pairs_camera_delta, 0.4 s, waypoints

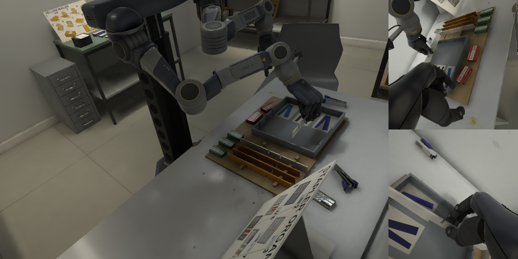R 384 -46 886, 15 79 60, 73 32 -60, 0, tips 15 39 124, 24 53 126, 7 54 125, -10 43 56, -22 42 50. L 294 -246 1083, 16 78 61, -2 -61 79, 24, tips 15 -20 124, 15 -75 126, 6 -43 75, -10 -40 66, -21 -39 60. Base. Camera 1397, -16 -78 -61

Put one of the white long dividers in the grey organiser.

R: position x=+4 y=+5 z=+6 rotation rx=+0.4 ry=+1.6 rz=+1.0 thumb thumb_x=+1 thumb_y=+10 thumb_z=-3 index index_x=-2 index_y=-6 index_z=-2 middle middle_x=-1 middle_y=-4 middle_z=-2 ring ring_x=+0 ring_y=+0 ring_z=+0 little little_x=+1 little_y=+0 little_z=+0 | L: position x=+0 y=+0 z=+0 grip=-1 thumb thumb_x=+0 thumb_y=+0 thumb_z=+0 index index_x=-1 index_y=+0 index_z=-1 middle middle_x=+0 middle_y=+1 middle_z=+0 ring ring_x=+0 ring_y=+0 ring_z=+0 little little_x=+0 little_y=+0 little_z=+0 | base forward=+0 left=+0 turn_left=+0.0
